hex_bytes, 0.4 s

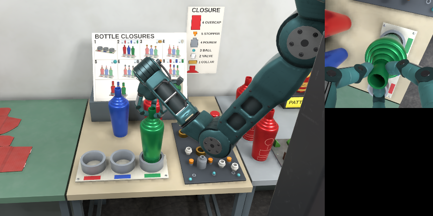R -23 587 892, -2 98 22, -21 21 -95, 20, tips 0 -18 151, 17 10 151, -16 9 151. Base. Camera 839, 1 54 84, 100 -2 0

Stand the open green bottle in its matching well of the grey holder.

806815847800800800C9B80080080080080080C800800800800800800
